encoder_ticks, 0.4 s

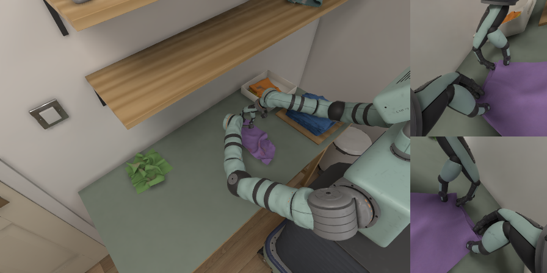R joints 56 20 -33 68 57 -73 38, 631 -59 794, -6 9 -99, 93 38 -2, 24, tips 13 21 105, 18 56 106, 3 59 105. L joints 62 24 -45 66 67 -63 34, 626 35 794, -7 -12 -99, -88 48 0, 19, tips 13 -24 105, 18 -54 106, 4 -57 105. Torso joints 216. Base. Camera 83 578 1720, 52 -34 -78, -62 -78 -7
2688,2276,1668,2827,2696,1221,2481,24,13,21,105,18,56,106,3,59,105,2749,2322,1532,2803,2807,1327,2438,19,13,-24,105,18,-54,106,4,-57,105,216,0,0,2048

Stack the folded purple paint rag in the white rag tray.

2683,2278,1668,2833,2697,1215,2484,13,13,29,105,18,47,106,3,58,104,2745,2325,1531,2807,2809,1323,2440,9,13,-32,105,18,-45,106,4,-58,105,216,0,0,2048
